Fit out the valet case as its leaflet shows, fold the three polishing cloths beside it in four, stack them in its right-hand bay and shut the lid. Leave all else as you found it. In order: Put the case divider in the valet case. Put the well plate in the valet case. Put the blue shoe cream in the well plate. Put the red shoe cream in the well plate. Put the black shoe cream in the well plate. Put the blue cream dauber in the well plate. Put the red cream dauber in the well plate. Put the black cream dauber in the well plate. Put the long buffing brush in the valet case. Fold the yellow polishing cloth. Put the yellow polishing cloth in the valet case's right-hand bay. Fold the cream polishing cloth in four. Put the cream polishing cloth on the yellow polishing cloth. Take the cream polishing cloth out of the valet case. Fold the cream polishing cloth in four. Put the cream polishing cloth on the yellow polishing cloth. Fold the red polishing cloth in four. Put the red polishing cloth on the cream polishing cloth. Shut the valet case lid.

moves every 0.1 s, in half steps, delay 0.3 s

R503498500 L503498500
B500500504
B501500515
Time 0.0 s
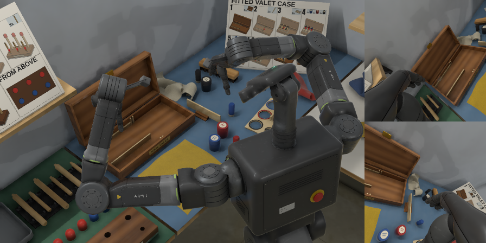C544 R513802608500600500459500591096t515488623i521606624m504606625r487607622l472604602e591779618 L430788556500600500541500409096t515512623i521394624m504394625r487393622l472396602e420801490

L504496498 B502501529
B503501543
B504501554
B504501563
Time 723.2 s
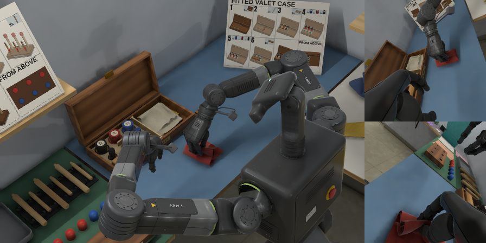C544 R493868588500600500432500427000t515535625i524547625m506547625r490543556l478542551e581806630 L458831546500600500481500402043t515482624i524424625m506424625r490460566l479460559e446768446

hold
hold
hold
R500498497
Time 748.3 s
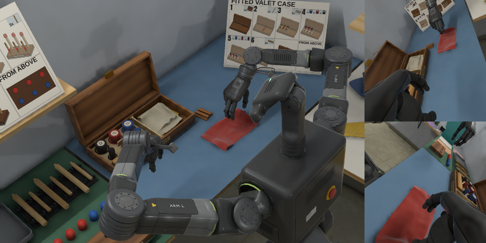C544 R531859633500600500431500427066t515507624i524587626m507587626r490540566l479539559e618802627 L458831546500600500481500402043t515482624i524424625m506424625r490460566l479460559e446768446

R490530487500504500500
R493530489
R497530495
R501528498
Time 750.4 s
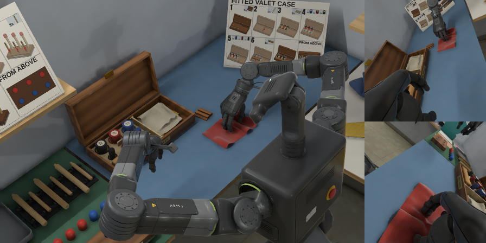C544 R528873629500600500429500430046t515515624i524576626m507575625r490540566l479539559e615807628 L458831546500600500481500402043t515482624i524424625m506424625r490460566l479460559e446768446

Rt500505500i500494500m500495500
Rt500505500i500494500m500495500
Rt500505500i500493500m500495500
Rt500505500i500493500m500495500
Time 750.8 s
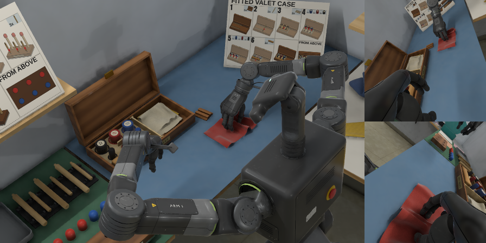C544 R528873629500600500429500430036t515518624i524569626m507569625r490540566l479539559e615807628 L458831546500600500481500402043t515482624i524424625m506424625r490460566l479460559e446768446

Rt500505500i500493500m500495500
Rt500506500i500493499m500495500
Rt500506500i500493499m500495500
Rt500506500i500494500m500495500
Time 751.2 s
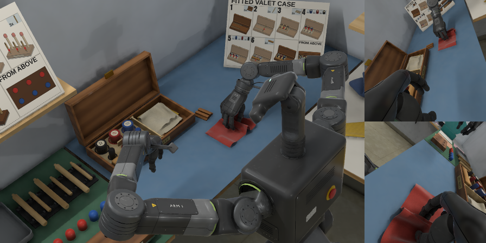C544 R528873629500600500429500430025t515522624i524561626m507562625r490540566l479539559e615807628 L458831546500600500481500402043t515482624i524424625m506424625r490460566l479460559e446768446

Rt501507500i500495500m500495500
Rt501507500i500494500m500495500
Rt501507500i500494499m500494500
Rt500508500m500494500
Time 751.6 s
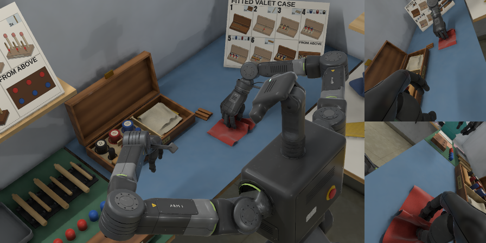C544 R528873629500600500429500430013t514527625i524554626m507556625r490540566l479539559e615807628 L458831546500600500481500402043t515482624i524424625m506424625r490460566l479460559e446768446

Rt500504499m500494499
Rt501512497i498495498m499495497
Rt502524492i496489495m498490494r500500497l500501498
Rt504533487i494485493m498486492l501500497
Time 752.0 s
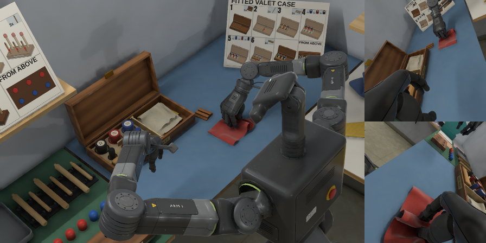C544 R528873629500600500429500430005t515531626i525550626m507551626r490540566l479539559e615807628 L458831546500600500481500402043t515482624i524424625m506424625r490460566l479460559e446768446

Rt504533486r500500497l501500497
Rm499485492r500500497l501501498
Rr500500497l500500498
Rr500500497l500500498
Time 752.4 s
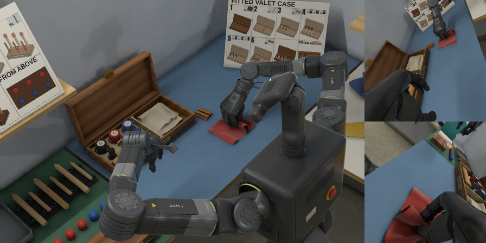C544 R528873629500600500429500430000t514534625i525548625m505549625r490540563l479539557e615807628 L458831546500600500481500402043t515482624i524424625m506424625r490460566l479460559e446768446

R501496498500502500500r500500497l500500498
R501486498l500501498
R501474498500502500500r500501498l500501498
R501462498500502500500r500501498l500501498e506482499
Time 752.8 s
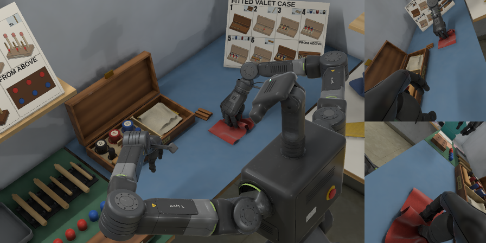C544 R528873629500600500429500430000t514534625i525547625m506549626r490540560l479539554e615807628 L458831546500600500481500402043t515482624i524424625m506424625r490460566l479460559e446768446

R500450497500504500500
R498440496500504500500r499501499l500501499
R498440496500504500500
R498444496500506500500r499501499
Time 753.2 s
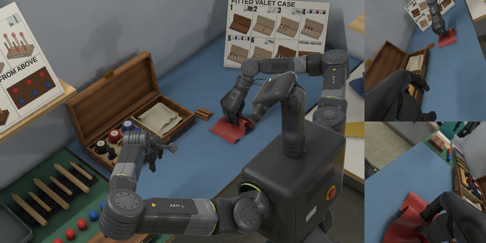C544 R528867629500600500427500431000t514534625i525547625m506549626r490541557l478541552e616805628 L458831546500600500481500402043t515482624i524424625m506424625r490460566l479460559e446768446

R495450493500510500500r500501499
R491456493500512500500
R489462491500514500500
R486468489500518500500r500501500
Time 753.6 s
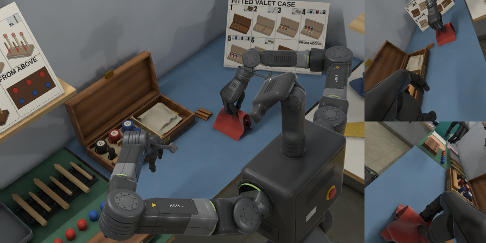C544 R528856629500600500424500434000t514534625i525547625m506549626r490542556l478542551e618802627 L458831546500600500481500402043t515482624i524424625m506424625r490460566l479460559e446768446

R484476488500520500500
R483480486500522500500t505532486
R483482486500522500500e500488500
R482482484500524500500e500486500
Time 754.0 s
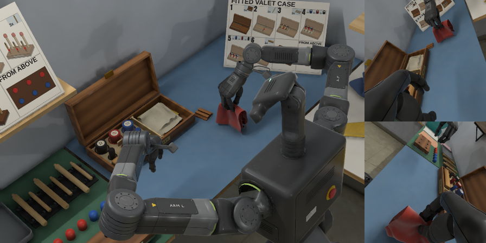C544 R525848627500600500417500444000t514534625i525547625m506549626r490543556l478542551e619800627 L458831546500600500481500402043t515482624i524424625m506424625r490460566l479460559e446768446

R481480485502524501500e501484498
R481480485502522501500e497492500
R483482486499522502500e494490501
R483486486500524500500
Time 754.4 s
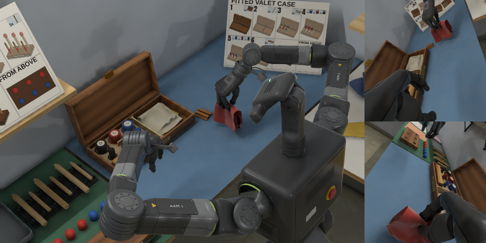C544 R521845624500600500409500458000t513534625i525547625m506549626r490543556l478542551e618797627 L458831546500600500481500402043t515482624i524424625m506424625r490460566l479460559e446768446

R481478485502524501500
R482482484500524500500
R481482485500522500500
R481484488500522500500
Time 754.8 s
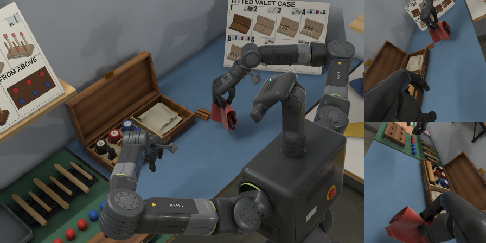C544 R517842622500600500403500474000t513534625i525547625m506549626r490543556l478542551e618795627 L458831546500600500481500402043t515482624i524424625m506424625r490460566l479460559e446767446

R481486488500522500500m498485491
R480486487502524501500
R480488487502524501500
R479492488500524500500
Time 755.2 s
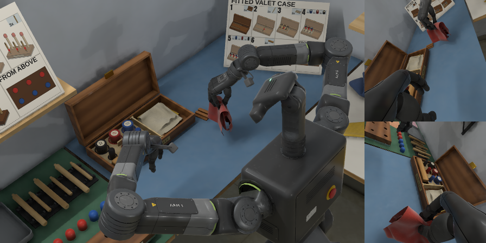C544 R513839619500600500400500490000t513534625i525547625m506549626r490543556l478542551e615793628 L458831546500600500481500402043t515482624i524424625m506424625r490460566l479460559e446767447

R479494488500522500500
R479496488500522500500
R476496489500522500500
R476496489500524500500
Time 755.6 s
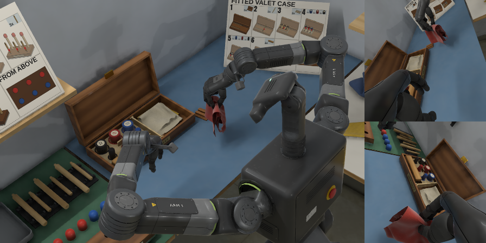C544 R508837617500600500400500508000t513534625i525547625m507549626r490543556l478542551e611791629 L458831546500600500481500402043t515482624i524424625m506424625r490460566l479460559e446767447

R477496490502524501500e466482501
R479498488502524501500
R479496488500522500500
R476496489500522500500
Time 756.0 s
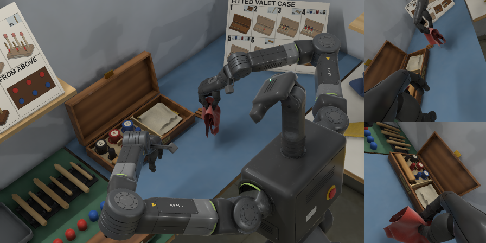C544 R503837615500600500403500524000t513534625i525547625m507549626r490543556l478542551e604789629 L458831546500600500481500402043t515482624i524424625m506424625r490460566l479460559e446767447

R476496489500524500500
R476498489500524500500
R477496490500522500500
R477496490501522498500
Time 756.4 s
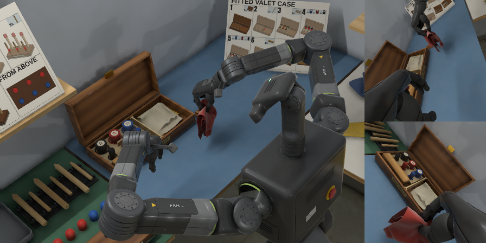C544 R498836613500600500408499540000t513534625i525547625m507549626r490543556l478542551e597786630 L458831546500600500481500402043t515482624i524424625m506424625r490460566l479460559e446768446

R477496490501524498500
R477498490502524501500
R479498491502520501500
R485498490500516500500
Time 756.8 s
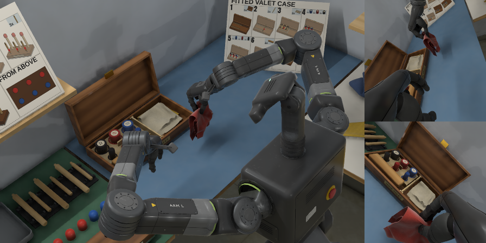C544 R493836611500600500416500554000t513534625i525547624m507549626r490543556l478542551e588784629 L458831546500600500481500402043t515482624i524424625m506424625r490460566l479460559e446768446

R489496494500512500500
R492496497500510500500
hold
hold
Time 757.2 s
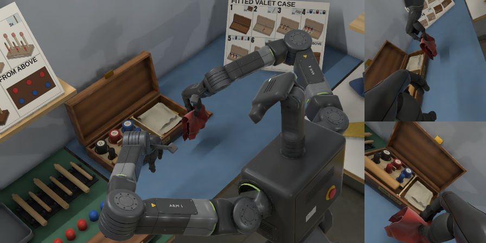C544 R489836609500600501424500565000t512534625i525547624m507549626r490543556l478542551e580783628 L458831546500600500481500402043t515482624i524424625m506424625r490460566l479460559e446768446

hold
hold
hold
R503498500
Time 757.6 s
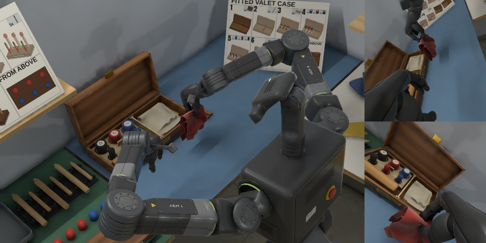C544 R488836609500600501427500568000t512534625i525546624m507549626r490543556l478542551e577783627 L458831546500600500481500402043t515482624i524424625m506424625r490460566l479460559e446768446

hold
hold
R503500500
hold
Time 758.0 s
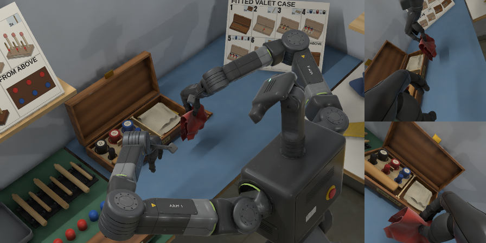C544 R488836609500600501427500568000t512534625i525546624m507549626r490543556l478542551e578783627 L458831546500600500481500402043t515482624i524424625m506424625r490460566l479460559e446768446

R503498500
hold
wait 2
R503498500495500496500e495490496
R503498500492500491500e497490498
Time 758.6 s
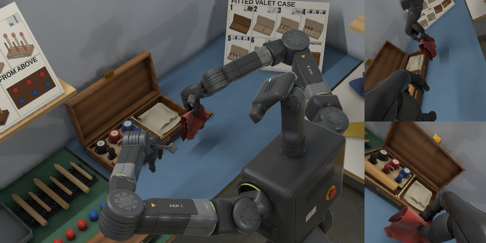C544 R488836609500600501427500568000t512534625i525546624m507549626r490543556l478542551e578783627 L458831546500600500481500402043t515482624i524424625m506424625r490460566l479460559e446768446

R501496498487500487500
R502496497482500484500
R504496498479500478500
R503496500475500473500
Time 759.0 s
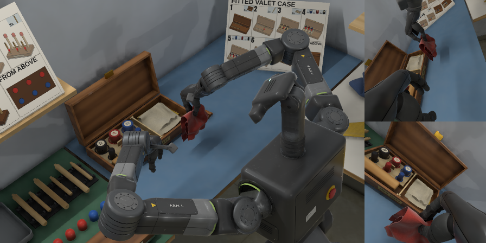C544 R488836609505600497427506568000t512534625i525546624m507549626r490543556l478542551e577781627 L458831546500600500481500402043t515482624i524424625m506424625r490460566l479460559e446768446

R501498498472500471500
R502498497472500471500
R504498498474500472500
R504498498474500472500
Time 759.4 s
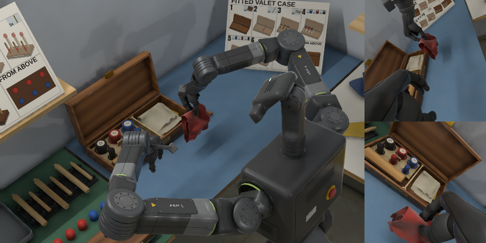C544 R489835608521596481430529565000t512534625i525546624m507549626r490543556l478542551e573781626 L458831546500600500481500402043t515482624i524424625m506424625r490460566l479460559e446767446

R505500497472500471500
R504500498474500472500
R504500498477500474500
R504500498482500478500
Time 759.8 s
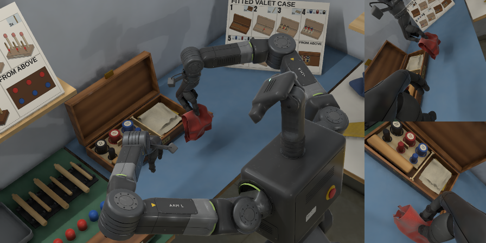C544 R490835607540584463439555557000t512534625i525546624m507549626r490543556l478542551e566783624 L458831546500600500481500402043t515482624i524424625m506424625r490460566l479460559e446767446

R504498498485500483500e473504486
R504498498490500490500
R503498500497500495500
hold
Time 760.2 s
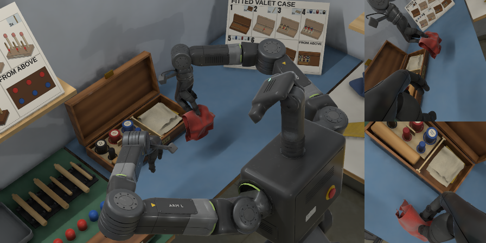C544 R491835606554568451450573546000t512535625i525546624m507549626r490543556l478542551e557786621 L458831546500600500481500402043t515482624i524424625m506424625r490460566l479460559e446767446

R503498500500500500500
hold
hold
hold
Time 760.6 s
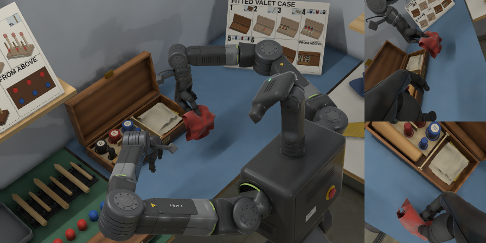C544 R491835606556565448453576544000t512535625i525546624m507549626r490543556l478542551e555786619 L458831546500600500481500402043t515482624i524424625m506424625r490460566l479460559e446767446

hold
R502498501502500504500
R499498504508500509500
R498498506514500514500
R496496505516500518500
R494496508520500523500
R493496509525500527500
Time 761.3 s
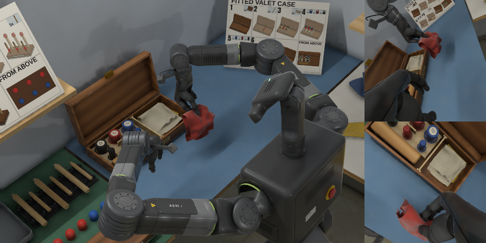C544 R491835606554569451450573547000t512535625i525546624m507549626r490543556l478542551e556786620 L458831546500600500481500402043t515482624i524424625m506424625r490460566l479460559e446768446

R493498509528500529500
R493498509528500529500e537486511
R493498509528500529500e535486510
R493498509527500531500e535490510
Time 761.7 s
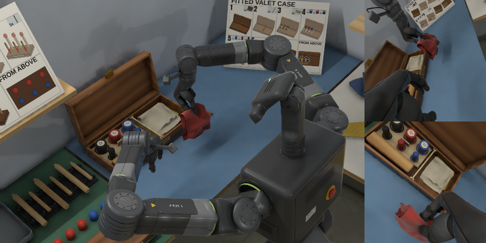C544 R488835609541584463439555557000t512535625i525546624m507549626r490543556l478542551e562784622 L458831546500600500481500402043t515482624i524424625m506424625r490460566l479460559e446768446

R493502509527500531500
R491498508528500529500
R495500506524500524500
R496500505520500520500
